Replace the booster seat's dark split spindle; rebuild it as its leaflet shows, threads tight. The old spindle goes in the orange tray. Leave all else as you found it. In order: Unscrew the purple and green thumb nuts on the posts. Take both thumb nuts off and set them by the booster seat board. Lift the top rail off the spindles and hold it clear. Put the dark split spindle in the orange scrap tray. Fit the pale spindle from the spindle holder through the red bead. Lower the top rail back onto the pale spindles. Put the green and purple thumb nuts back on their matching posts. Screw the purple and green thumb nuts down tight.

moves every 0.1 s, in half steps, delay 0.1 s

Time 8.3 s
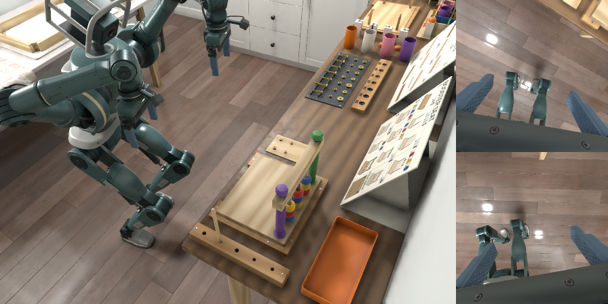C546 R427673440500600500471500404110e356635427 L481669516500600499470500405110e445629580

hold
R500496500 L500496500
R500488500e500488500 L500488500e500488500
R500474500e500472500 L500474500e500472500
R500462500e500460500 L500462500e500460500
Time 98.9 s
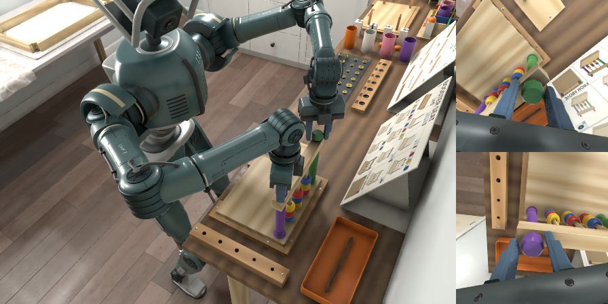C546 R520681389500600500500500600039e453633355 L549681434500600500597500524038e549623509

R500500500501384499500 L500500500501384499500
R500500500501384499500 L500500500501384499500e492478497
R500500500501384499500 L500500500500384500500
R499500501500384500500 L501500501500384500500
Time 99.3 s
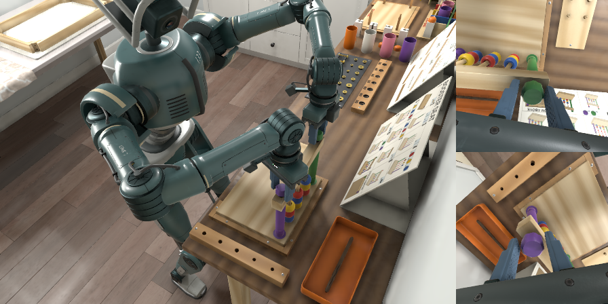C546 R520681389500600500426500567039e453635355 L549681434500600500547500588038e548619509

R500500500500384500500 L500500500501384499500
R501500501501384499500 L500498500501384499500e489476494
R500502500501384499500 L500500500500384500500
R500500500500384500500 L500500500500384500500
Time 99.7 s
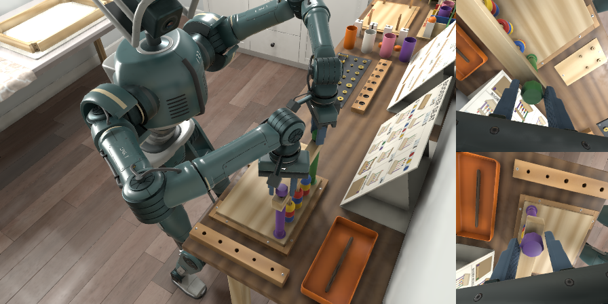C546 R520681389500600500401500490039e453637355 L549681434500600500466500594038e546615509

R500500500500384500500 L500500500501384499500
R500500500501384499500e500500500 L500500500501384499500e485472493
R499500499501400499479 L501500499501400499480
R500500500500478500500 L500500500500478500500
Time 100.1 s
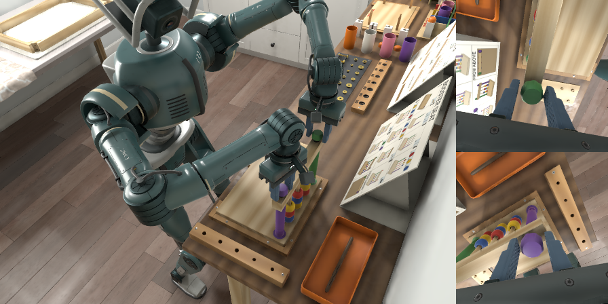C546 R520681389500600500438500422037e453638354 L549681434500600500409500542033e543610507

R500500500499562501500 L500500500499562501500
R500502500499606501500 L500500500499606501500
R500500500499616501500 L500500500500616500500
R500500500499616501500 L500500500500616500500
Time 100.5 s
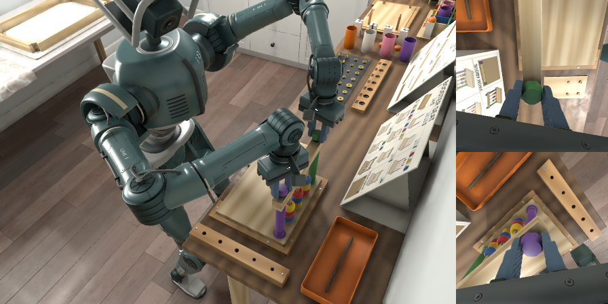C546 R520681389500600500405501470029e453637355 L549681434500600500448500585029e545614508

R500500500499616501500 L500500500500616503500
R499500499500616503500e499486501 L500500500500616503500e508518503
R499500499500616503500 L500500500499616501500
R499500499500616503500 L500500500499616501500
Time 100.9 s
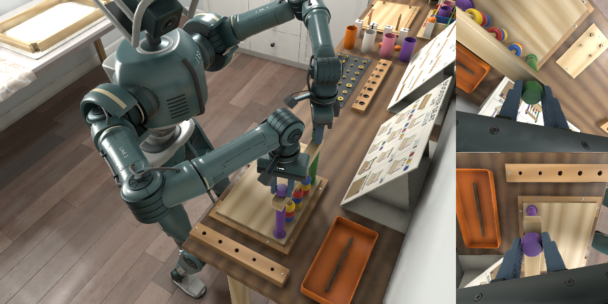C546 R520681389501600500414501550029e453635355 L549681435500600500528500596029e547618509

R500500500500616503500 L501500499499616501500
R500500500500618503500 L499500499500616503500
R500500500500618503500 L499500499500616503500e504514499
R500500500500616503500e500486503 L499500499499616501500
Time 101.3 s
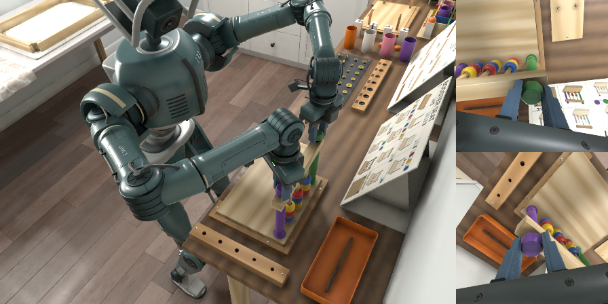C546 R520681389501600500480500598029e453634355 L549681435500600501590500544029e549622509

R500500500501616501500 L499500499499616501500
R500500500501616501500 L499500499500616503500
R500500500501616501500 L497500497500616503500
R500500500500616500500 L497500497500616503500
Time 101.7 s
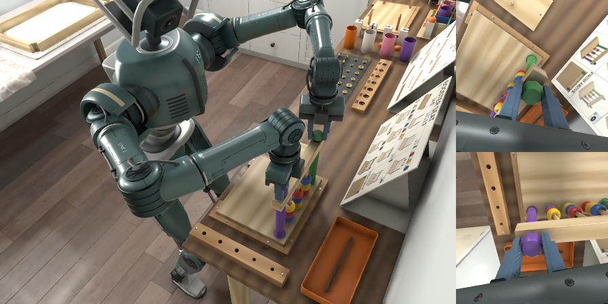C546 R520681389500600500559500581029e452632355 L549681435501600500593499463028e550625509

R500500500499616501500e498484504 L497500497500618503500
R500500500500616500500 L497500497501618504500e501510499
R500500500499616501500 L496500498501616504500
R500500500500616503500 L496500498501616504500
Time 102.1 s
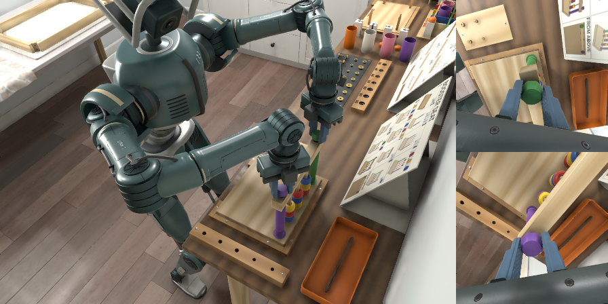C546 R520681389500600500599500510029e452629356 L550681435501600500535499406029e551628509

R500500500500616503500 L496500498501616504500
R500500500500616503500 L496500498501616501500
R500500500499608501500 L496500498501610501500e502506496
R500500500500570500500 L497500500501570501500
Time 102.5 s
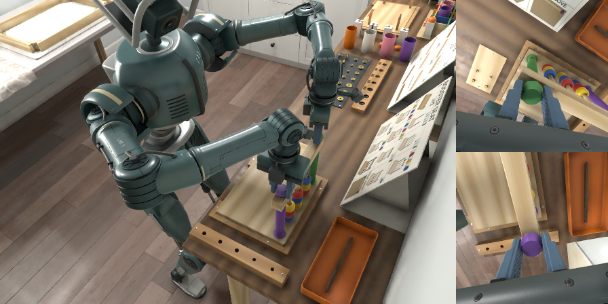C546 R520681389500600500576500435029e452626356 L550681434501600499455500411028e552631509

L497500500501528501500
R500500500501504501500
hold
hold
R500500500500454500510 L497500500501454501510
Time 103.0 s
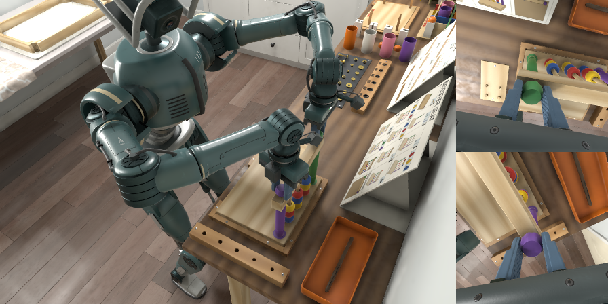C546 R520681389500600500567500426029e452626356 L550681434501600499444500417028e552631509

R500500500500408500500 L497500500501406501500
R500500500501386501500 L497500500503384500500
R500500500501384501500e501508499 L500500500501384499500e496484498
R500500500501384499500 L500500500500384500500
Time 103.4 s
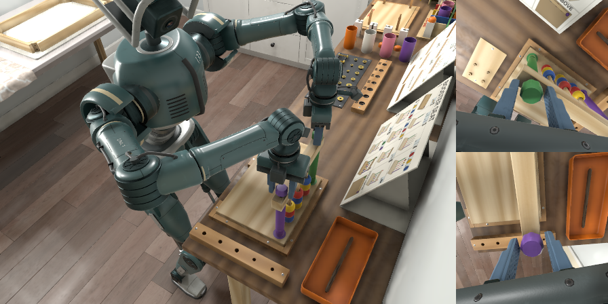C546 R520681389500600500598500479039e452628356 L549681434500600500504500400038e551629509

R500500500501384499500 L499500501500384500500
R500502500500384500500 L500500500500384500500
R500500500500384500500 L500500500501384499500e494482500
R500500500501384499500 L501500501501384499500
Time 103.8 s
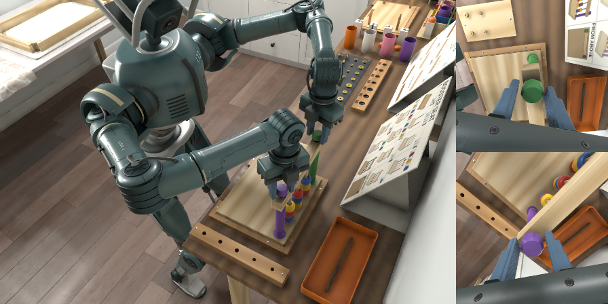C546 R520681389500600500581500559039e453631355 L549681434500600500577500436038e550627509

R500500500501384499500 L500500500501384499500
R500500500501384499500 L500500500501384499500
R500500500500384500500e503504500 L500500500500384497500
R500500500501384499500 L500500500499384499500
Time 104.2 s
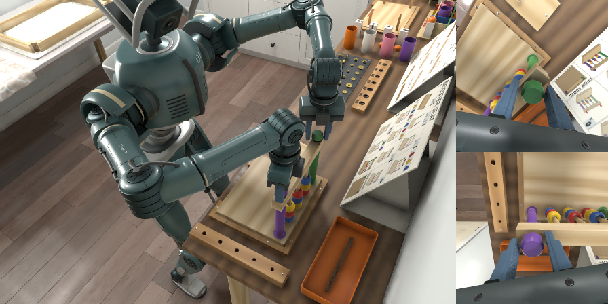C546 R520681389500600500511500599039e453633355 L549681434500600501599500514038e549623509

R500500500501384499500 L500500500500384500500e493478501
R500502500501384499500 L500500500500384500500
R500500500501384499500 L500500500501384499500
R500500500500384500500 L500500500501384499500
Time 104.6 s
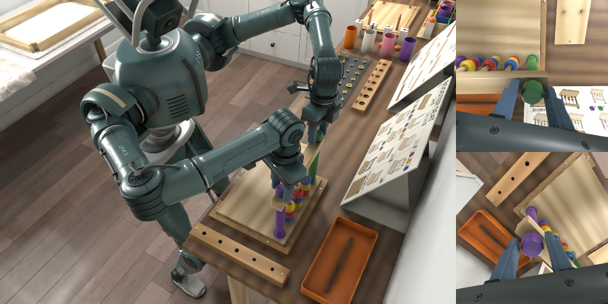C546 R520681389500600500433500575039e453635355 L549681434500600500556500583038e548619509

R500500500500384500500 L500500500501384499500
R500500500501384499500 L500498500500384497500
R500500500501384499500e499502499 L500500500500384500500e487474498
R500500500501384499500 L500500500500384500500
